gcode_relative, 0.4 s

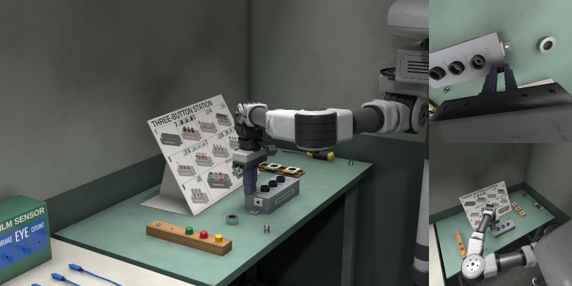R 623 141 65, 0 0 -100, 5 100 0, 16. Camera -208 1552 675, 54 -80 -28, -83 -56 -1

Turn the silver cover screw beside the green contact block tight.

G91 G1 X0.0 Y0.0 Z0.0 A0.1 B0.0 C51.5 S16.0
